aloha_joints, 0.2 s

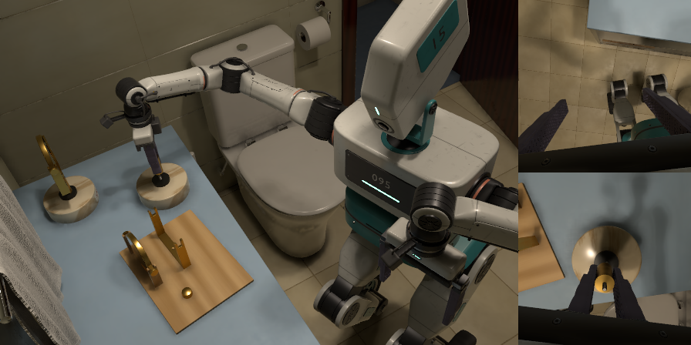R joints 122 87 -105 80 -91 107 -152, 365 -604 874, 0 1 -100, -57 -82 0, 26. L joints 147 50 -108 117 -46 98 -115, 312 203 1004, 0 0 -100, 0 -100 0, 128. Torso joints 205. Base. Camera 838 450 1928, -43 -55 -72, -71 70 -11
[2.562, 0.864, -1.885, 2.042, -0.811, 1.712, -2.011, 1.00, 2.135, 1.519, -1.832, 1.404, -1.589, 1.874, -2.660, 0.21, 0.205, 0.000, 0.000, 0.000]

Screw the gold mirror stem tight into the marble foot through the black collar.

[2.562, 0.866, -1.886, 2.043, -0.811, 1.712, -2.011, 1.00, 2.110, 1.532, -1.841, 1.411, -1.599, 1.839, -2.667, 0.00, 0.205, 0.000, 0.000, 0.000]
